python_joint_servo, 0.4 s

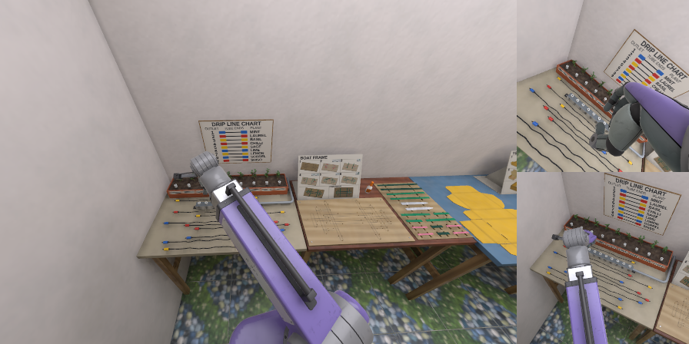R joints -27 110 23 -13 -76 31, 580 249 379, -1 11 -99, 100 -4 -1, 9, tips 18 28 104, 17 68 105, 6 36 87, -9 31 78, -18 32 70. Torso joints 704. Base. Camera 39 153 893, 74 -17 -64, -23 -97 0
arm.servo_j([-0.474, 1.926, 0.023, -0.222, -1.322, 0.536])
arm.gripper.move(0.009)
arm.move_thumb(0.018, 0.028, 0.104)
arm.move_index(0.017, 0.068, 0.105)
arm.move_middle(0.006, 0.036, 0.087)
arm.move_ring(-0.009, 0.031, 0.078)
arm.move_little(-0.018, 0.032, 0.070)
torso.move(0.704)
base.move(0.000, 0.000, 0.000)

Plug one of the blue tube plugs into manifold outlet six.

arm.servo_j([-0.521, 1.732, 0.021, -0.218, -1.112, 0.692])
arm.gripper.move(0.010)
arm.move_thumb(0.018, 0.028, 0.105)
arm.move_index(0.018, 0.068, 0.105)
arm.move_middle(0.007, 0.036, 0.087)
arm.move_ring(-0.009, 0.030, 0.078)
arm.move_little(-0.017, 0.032, 0.071)
